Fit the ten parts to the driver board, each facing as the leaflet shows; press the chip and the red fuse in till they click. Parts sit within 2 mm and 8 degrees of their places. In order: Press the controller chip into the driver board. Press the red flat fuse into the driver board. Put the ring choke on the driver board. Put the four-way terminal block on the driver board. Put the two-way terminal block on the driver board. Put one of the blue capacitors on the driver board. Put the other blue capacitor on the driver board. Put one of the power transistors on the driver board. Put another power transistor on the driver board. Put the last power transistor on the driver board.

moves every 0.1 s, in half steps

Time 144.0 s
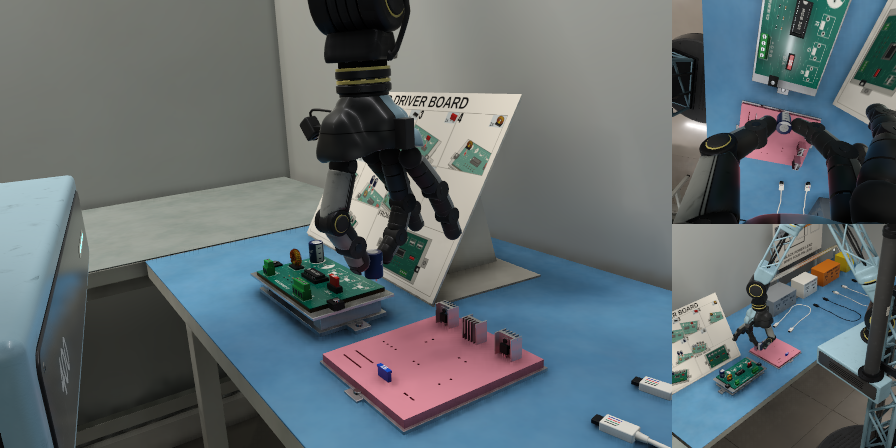C516 R508550409500600500568500573018t500478676i530610667m500520678r470610667e477382357

R460500545502390501500
R464500548500390500500
R467500549499390502500
R471500552499390502500
R476498554502390501500
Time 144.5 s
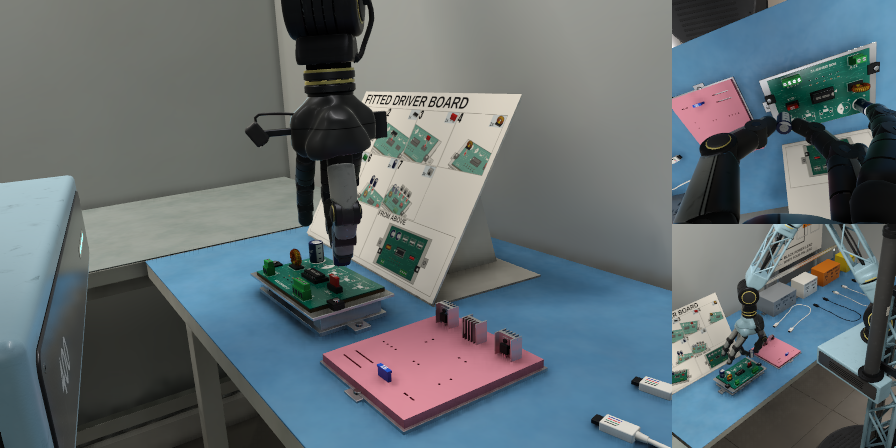C516 R499550422500600499474501597018t500478676i530610667m500520678r470610667e484385358

R478500556502390501500
R482500557502390501500
R486500558500390500500
R490500556500392500500
R492500552502394501500
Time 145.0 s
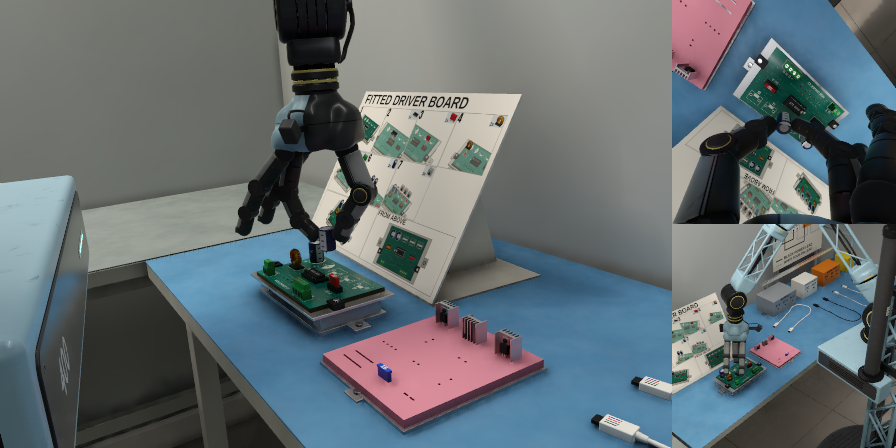C516 R495550437500600499404500530018t500478676i530610667m500520678r470610667e496392361

R495500548501396502500
R496500543502398501500
R498502537502406501500
R496502528500416500500
R498510520500434500500
